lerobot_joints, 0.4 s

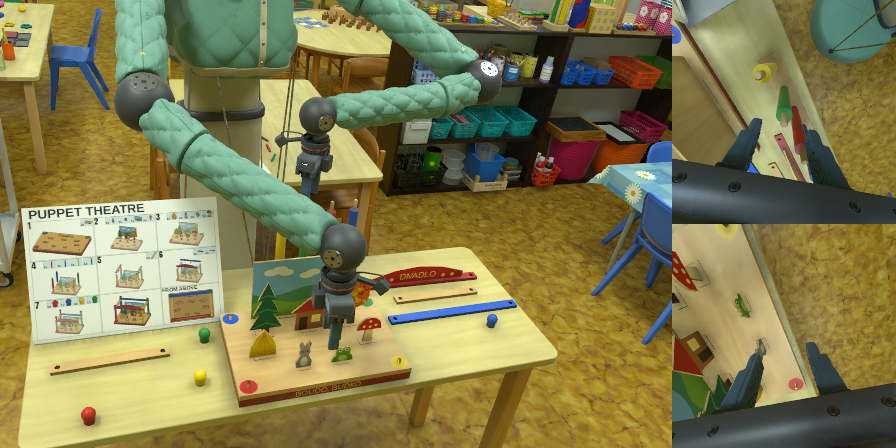R joints 70 10 -89 51 -104 75 -37, 964 4 182, 0 0 -100, 98 -17 0, 50. L joints 61 42 -89 125 62 -87 133, 548 89 261, 0 0 -100, -76 65 0, 51. Torso joints 911. Camera 1790 -392 1006, -77 35 -53, 35 93 11
{"right_j1.pos": 69.7, "right_j2.pos": 10.1, "right_j3.pos": -89.2, "right_j4.pos": 51.4, "right_j5.pos": -104.3, "right_j6.pos": 74.9, "right_j7.pos": -36.9, "right_grip.pos": 46, "left_j1.pos": 61.1, "left_j2.pos": 42.2, "left_j3.pos": -88.7, "left_j4.pos": 124.8, "left_j5.pos": 61.5, "left_j6.pos": -87.2, "left_j7.pos": 132.8, "left_grip.pos": 46, "t1.pos": 911.0}

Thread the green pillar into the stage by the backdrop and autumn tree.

{"right_j1.pos": 69.8, "right_j2.pos": 10.1, "right_j3.pos": -89.2, "right_j4.pos": 51.3, "right_j5.pos": -104.3, "right_j6.pos": 74.8, "right_j7.pos": -37.0, "right_grip.pos": 46, "left_j1.pos": 60.4, "left_j2.pos": 42.0, "left_j3.pos": -89.0, "left_j4.pos": 124.2, "left_j5.pos": 60.7, "left_j6.pos": -86.7, "left_j7.pos": 132.5, "left_grip.pos": 46, "t1.pos": 910.8}
